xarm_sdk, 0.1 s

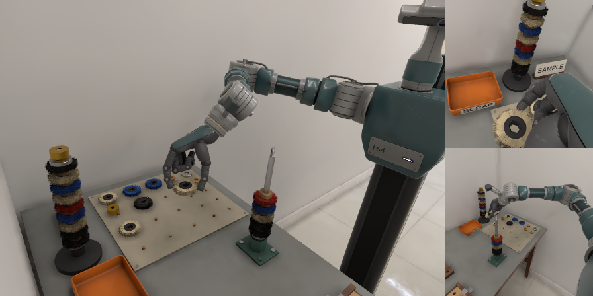R 626 -212 189, 27 33 -90, 77 -64 0, 34, tips 16 13 124, 15 80 125, 6 45 64, -10 42 57, -22 41 52. Base. Camera 922 235 535, -60 -68 -43, -77 64 8
arm.set_servo_cartesian([625.9, -212.2, 189.3, -179.8, -25.2, 50.0])
arm.set_gripper_position(302)
arm.move_thumb(15.7, 13.2, 124.3)
arm.move_index(15.2, 80.0, 125.1)
arm.move_middle(6.3, 44.5, 63.7)
arm.move_ring(-9.6, 42.2, 56.7)
arm.move_little(-21.8, 41.2, 51.6)
base.move(0.0, 0.0, 0.0)

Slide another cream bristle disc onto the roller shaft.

arm.set_servo_cartesian([594.6, -190.0, 228.7, -179.4, -25.1, 50.0])
arm.set_gripper_position(167)
arm.move_thumb(15.8, 20.9, 123.7)
arm.move_index(15.8, 72.1, 124.3)
arm.move_middle(6.3, 44.5, 63.6)
arm.move_ring(-9.7, 42.4, 56.6)
arm.move_little(-21.5, 41.3, 51.6)
base.move(0.1, -0.1, 0.0)
